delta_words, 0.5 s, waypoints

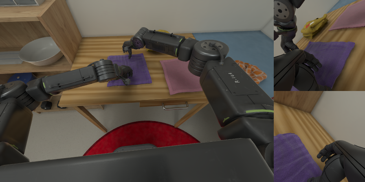R -62 447 567, -15 99 5, -51 -13 85, 48, tips 13 9 105, 18 70 105, 3 70 105, -10 69 102, -24 72 92. L -46 448 360, 13 99 5, -34 10 -93, 46, tips 13 -10 105, 18 -70 105, 3 -67 106, -11 -67 103, -24 -71 92. Base. Head -6 57. Camera 1264, 0 84 54, 100 0 0

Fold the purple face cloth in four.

R right 97 up 17 near 78 tipnear 3 cw 20 tipright 7 open 7t500497500i500503500m500503500r500505500l501503500 L left 89 up 17 away 92 tipnear 3 ccw 24 tipleft 6 open 9t500504500i500497500m500494500r500494499l501496499 B500500500 E500499
